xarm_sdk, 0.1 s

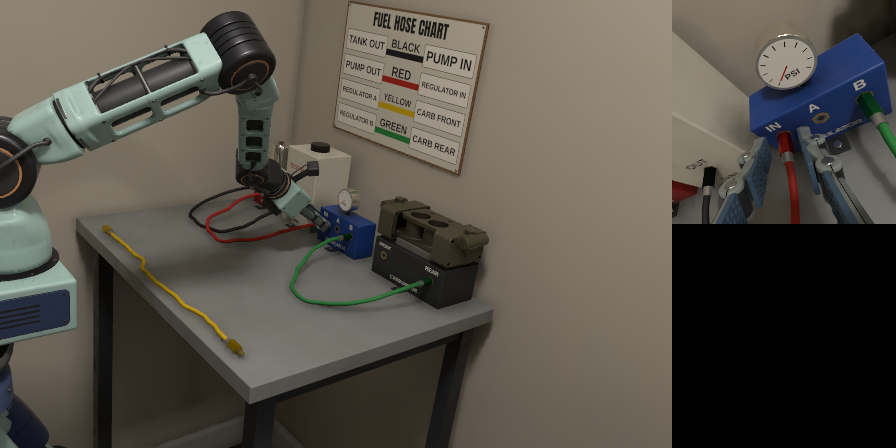R 730 156 67, 80 20 -56, 1 -95 -32, 32. Base. Camera -186 -954 580, 62 71 -34, 77 -62 12
arm.set_servo_cartesian([730.4, 155.7, 67.2, -150.5, -49.5, -22.7])
arm.set_gripper_position(197)
base.move(0.0, 0.0, 0.0)

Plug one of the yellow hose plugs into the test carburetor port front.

arm.set_servo_cartesian([720.4, 155.0, 78.2, -155.5, -51.2, -19.4])
